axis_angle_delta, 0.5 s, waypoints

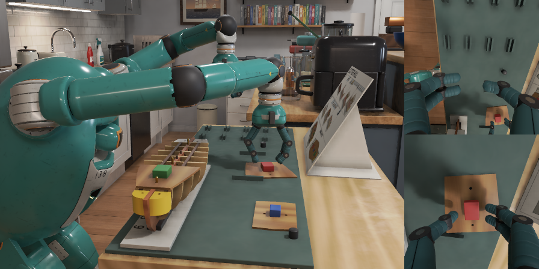R 583 52 48, 0 0 -100, 98 21 0, 49, tips 0 -33 146, 12 32 147, -12 32 147. L 434 345 164, 0 -1 -100, 100 0 0, 35, tips 0 27 129, 12 -26 131, -12 -25 131. Base. Camera 597 -1119 384, -16 96 -23, 99 16 0

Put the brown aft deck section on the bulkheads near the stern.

right position: 0.0 0.0 -1.8; gripper: 3.6; thumb: 0.0 0.6 0.0; index: 0.0 -0.6 0.0; middle: 0.0 -0.6 0.0
left position: 0.0 0.0 0.0; gripper: 3.5; thumb: 0.0 0.0 0.0; index: 0.0 0.0 0.0; middle: 0.0 0.1 0.0
